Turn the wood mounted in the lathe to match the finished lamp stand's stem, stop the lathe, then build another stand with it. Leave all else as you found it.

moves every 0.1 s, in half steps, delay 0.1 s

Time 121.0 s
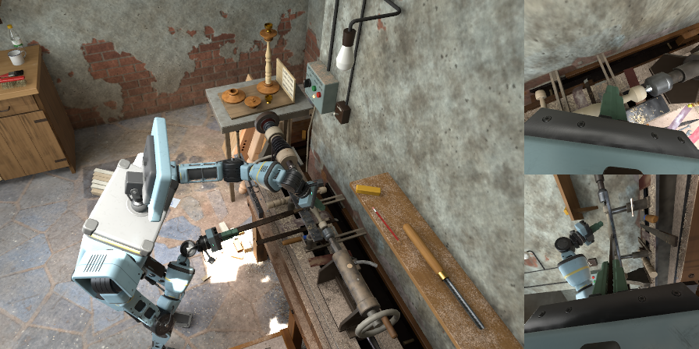C546 R474860510594493533507600502007e394902431 L565844526564576495475514404000e468826569

R506500501e503500503
R506500501500500498500e502500502 L498500502
Re502498502
R506500501
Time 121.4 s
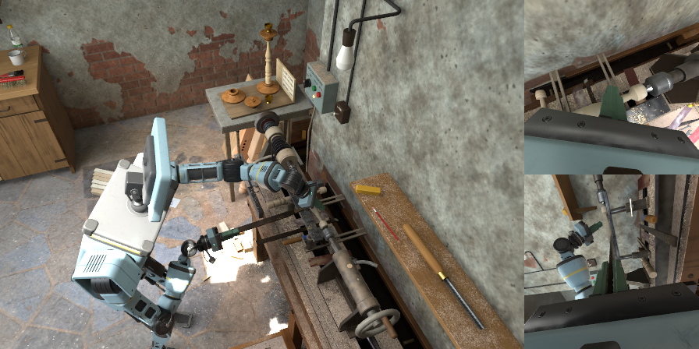C546 R474860511594493533507600503007e395902431 L565844526564576495475514404000e468827569

L502502500
R504500501500500498500
R506500501
R506500501500500498500 L500500502
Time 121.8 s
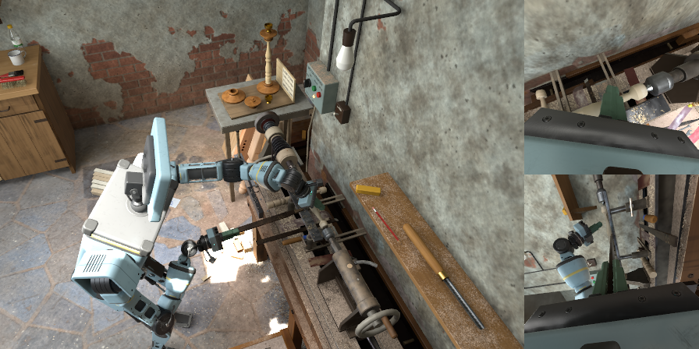C546 R475861511594492533507600503007e394902431 L565844526564576494475514404000e468827569

hold
L502502502500498500500
hold
hold
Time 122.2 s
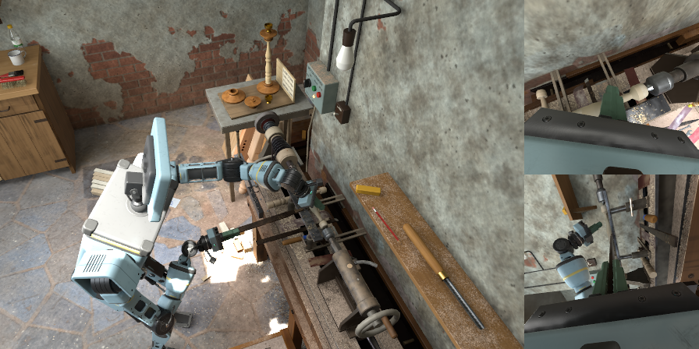C546 R475861511594492533507600503007e394902431 L565844527564576495476514404000e468827569

hold
L502502502
hold
R506502501 L500500502
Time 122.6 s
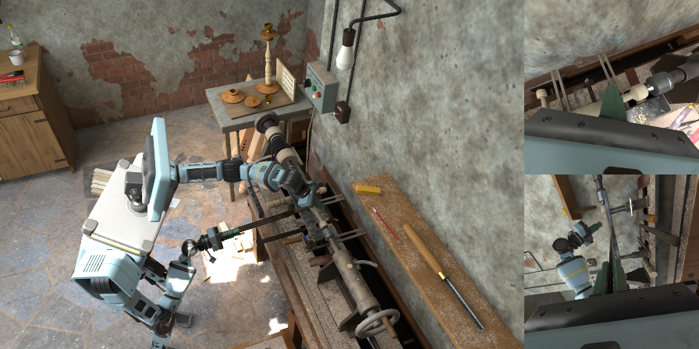C546 R475861511594492533507600503007e394902431 L565844527564576495476514404000e468827569

R506500501500500498500
L502500502
hold
hold
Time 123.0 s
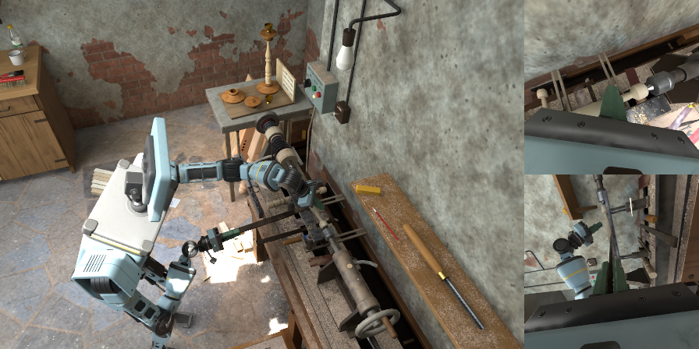C546 R475861511594492533508600503007e394902431 L564844527564576495476514404000e468827570

hold
L500502502
hold
R506500501
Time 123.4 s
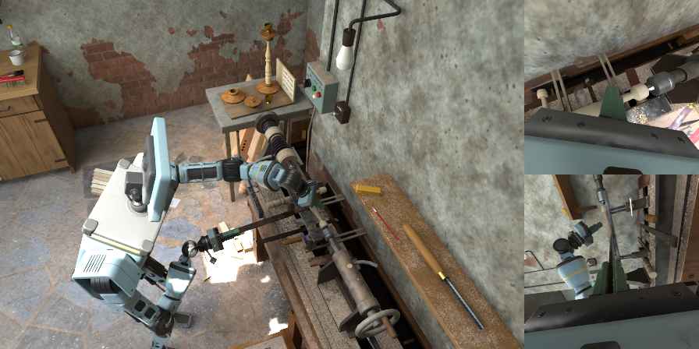C546 R475861511594492533508600503007e394902431 L564844527564576495476514404000e468827570

hold
L502500502
hold
hold
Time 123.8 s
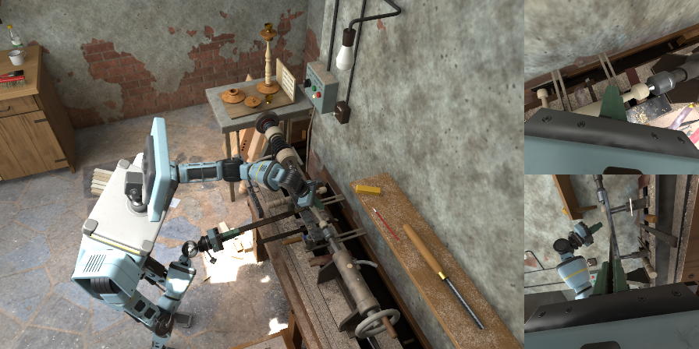C546 R475861511594492533508600503007e394902431 L564844528564576495476514404000e468827570

R506502501501502496500
hold
L502502502
R506498501500500498500
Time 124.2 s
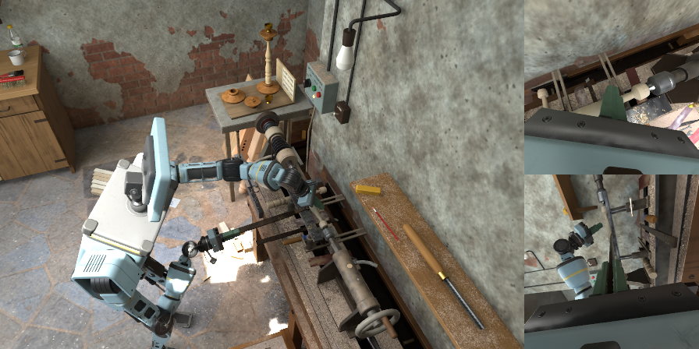C546 R475862511594491533508600503007e394902431 L564844528564576495476514404000e468827570

hold
hold
R506500501 L502502502
hold
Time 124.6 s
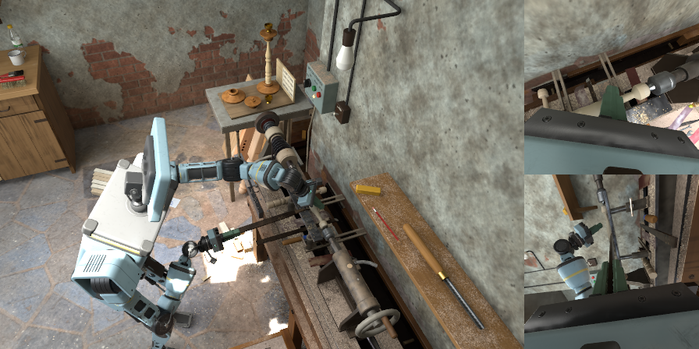C546 R475862511594491533509600503007e393903431 L564844528564576495476514404000e468827571

hold
hold
hold
R507500504
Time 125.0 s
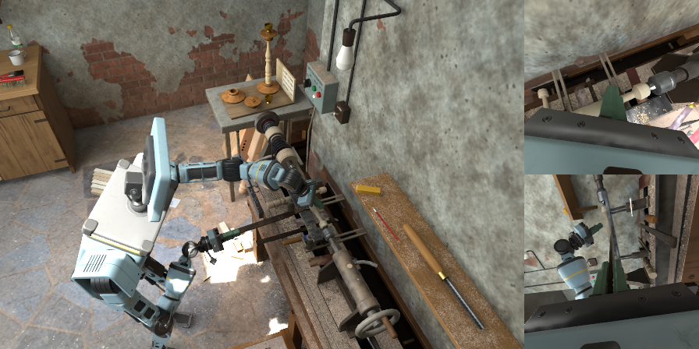C546 R475862511594491533509600503007e393903431 L564844528564576495476514404000e468827571

R507500504500500498500
hold
R508498502
hold
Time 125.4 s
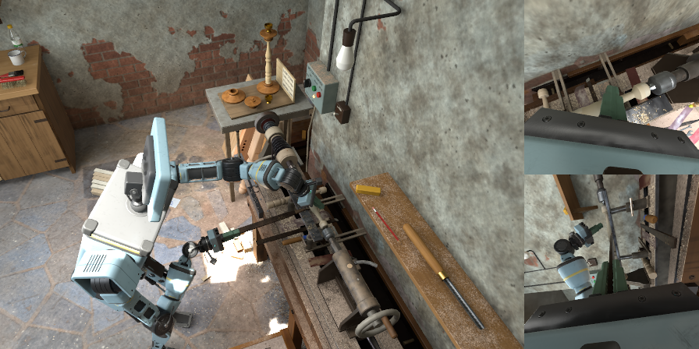C546 R475862511594490533509600503007e393903431 L564844528564576495476514404000e468827571

hold
hold
hold
hold
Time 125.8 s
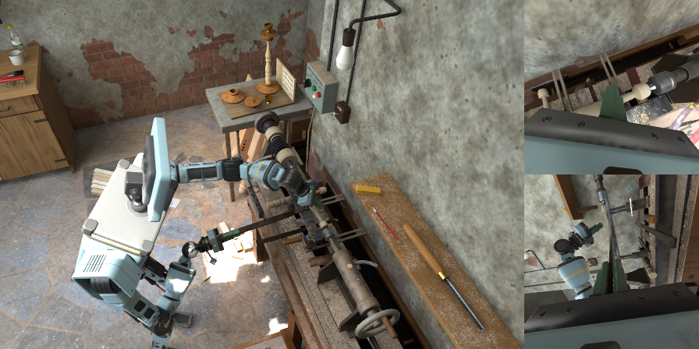C546 R475862511594490533509600503007e393903431 L564844528564576495476514404000e468827571

L502502500
hold
hold
hold
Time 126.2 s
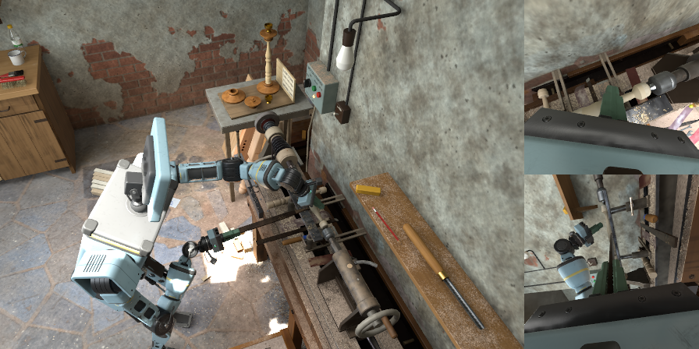C546 R475862511594491533509600503007e394902431 L564844528565576495476514404000e468827570

hold
hold
hold
hold
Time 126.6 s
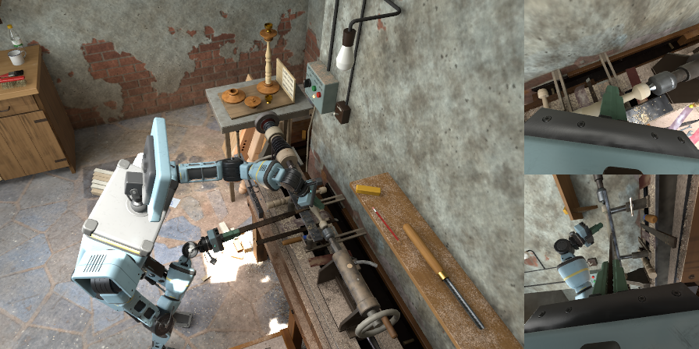C546 R475862511594491533509600503007e394902431 L564844528565576495476514404000e468827571

hold
R497494497
R489490495500500500500
R490490498500500500500
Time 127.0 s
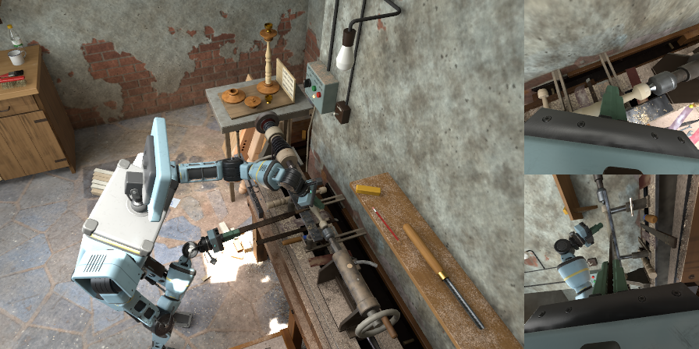C546 R475862510594491533509600503007e393903431 L565844528564576495476514404000e468827571

hold
hold
R500496502500500498500
hold
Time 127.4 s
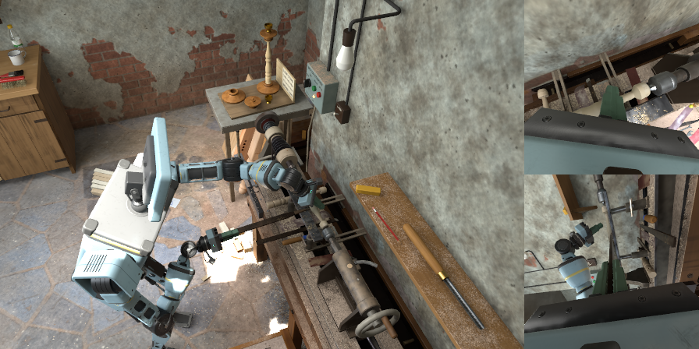C546 R474861510594492533508600503007e393903431 L564844528564576495476514404000e468827571

hold
hold
hold
R498496500
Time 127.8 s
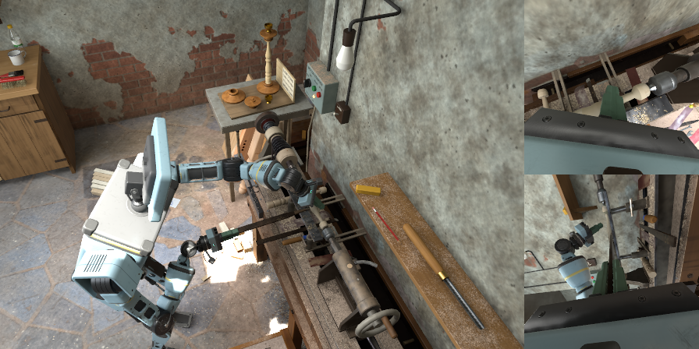C546 R474861510594492533508600502007e393903431 L564844528564576495476514404000e468827571

R498494500
hold
hold
hold
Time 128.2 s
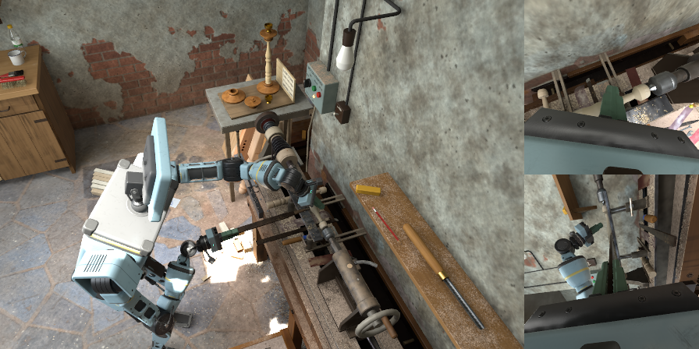C546 R474861510594493533507600502007e393903431 L564844528564576495476514404000e468827571

hold
hold
hold
hold
